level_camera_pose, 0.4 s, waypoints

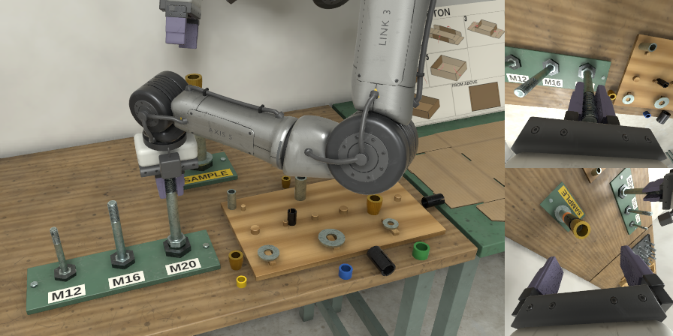R -148 371 1057, -9 91 -41, -11 -41 -90, 94. L -147 521 748, -4 99 14, 96 0 28, 19. Base. Camera 672, 0 55 84, 100 1 0
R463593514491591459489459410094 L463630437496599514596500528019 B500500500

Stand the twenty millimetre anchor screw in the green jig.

L463631437498599514600500508010
